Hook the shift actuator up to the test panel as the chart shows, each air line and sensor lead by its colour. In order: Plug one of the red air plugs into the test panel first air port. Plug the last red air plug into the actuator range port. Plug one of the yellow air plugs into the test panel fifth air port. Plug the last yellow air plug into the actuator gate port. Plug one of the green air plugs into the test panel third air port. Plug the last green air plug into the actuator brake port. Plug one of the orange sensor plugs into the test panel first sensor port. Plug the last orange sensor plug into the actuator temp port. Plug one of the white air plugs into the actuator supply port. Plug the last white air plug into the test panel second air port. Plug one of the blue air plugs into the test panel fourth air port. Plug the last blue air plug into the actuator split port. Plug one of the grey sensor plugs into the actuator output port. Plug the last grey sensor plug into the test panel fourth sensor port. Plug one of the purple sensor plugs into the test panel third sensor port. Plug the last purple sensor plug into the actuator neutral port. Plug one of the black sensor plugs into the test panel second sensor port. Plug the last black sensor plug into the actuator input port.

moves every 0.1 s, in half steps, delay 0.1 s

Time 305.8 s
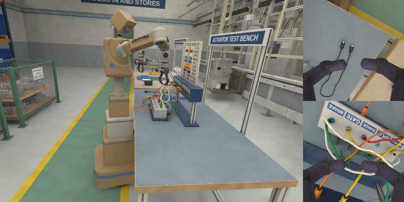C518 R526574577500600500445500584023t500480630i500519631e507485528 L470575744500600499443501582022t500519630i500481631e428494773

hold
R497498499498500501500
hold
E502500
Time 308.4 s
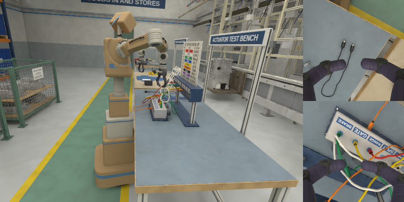C518 R521575570499600500446500584023t500480630i500519631e502486524 L473575743500600500446500584022t500519630i500481631e432494774

B496508462
B495509454
B494511446
B493513439
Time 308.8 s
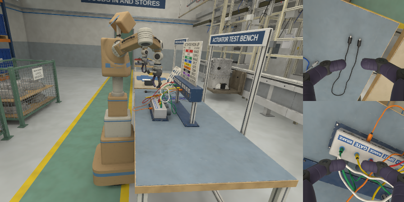C518 R511575562499600500455500590023t500480630i500519631e489486520 L482575740500600500456500590022t500519630i500481631e442494775

B493514433
B493515427
B492516424
B491517419
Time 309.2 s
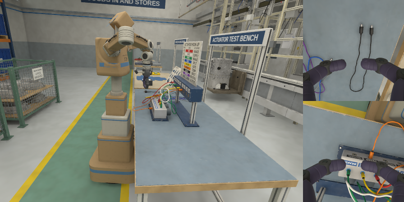C518 R487575550499600500477500597023t500480630i500519631e453486514 L500575730500600500477500597022t500519630i500481631e471494772

B492517418
B492517416
B492517418
B491518417
